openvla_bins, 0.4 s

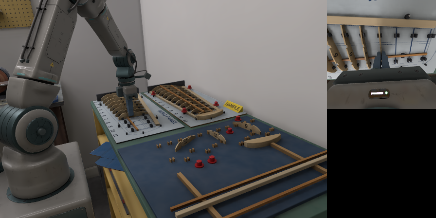R -137 14 1054, 7 94 34, 39 29 -88, 2. Base. Camera 387, -7 -94 -34

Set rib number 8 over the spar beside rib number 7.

128 128 128 128 128 128 0 128 128 128
